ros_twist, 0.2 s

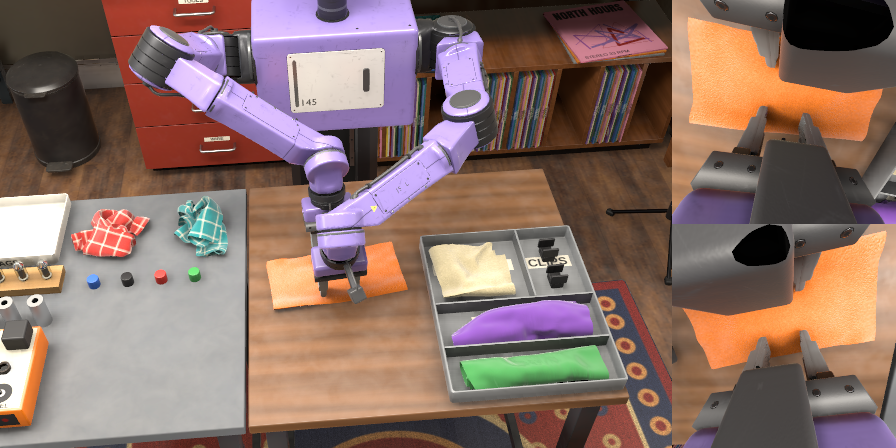R 435 -38 23, 22 2 -97, 9 -100 0, 45. L 515 -32 22, -22 -2 -97, -9 100 0, 47. Base. Camera 1461 -80 1177, -69 4 -72, 8 100 -2

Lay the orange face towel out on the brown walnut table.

right_twist: {linear: {x: 0.005, y: 0.000, z: -0.021}, angular: {x: 0.00, y: 0.00, z: 0.00}}
right_gripper: {position: 0.045}
left_twist: {linear: {x: -0.001, y: -0.001, z: -0.019}, angular: {x: 0.00, y: 0.00, z: 0.00}}
left_gripper: {position: 0.047}
cmd_vel: {linear: {x: 0.000, y: 0.000}, angular: {z: 0.00}}
